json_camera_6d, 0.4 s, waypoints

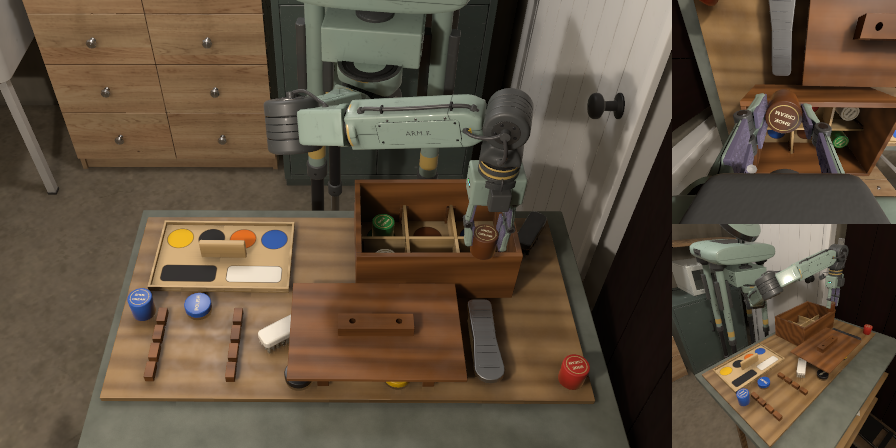R 255 19 1228, 1 70 71, -100 1 1, 42. Base. Camera 1097, -1 -69 -72
{"arm": {"position": [0.255, 0.019, 1.228], "rotation": [0.002, 0.712, -0.702, -1.000, 0.009, 0.006], "gripper": 0.042}, "base": [0.000, 0.000, 0.000]}

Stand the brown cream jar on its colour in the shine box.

{"arm": {"position": [0.195, -0.058, 1.333], "rotation": [0.002, 0.723, -0.691, -1.000, 0.006, 0.004], "gripper": 0.033}, "base": [0.000, 0.000, 0.000]}
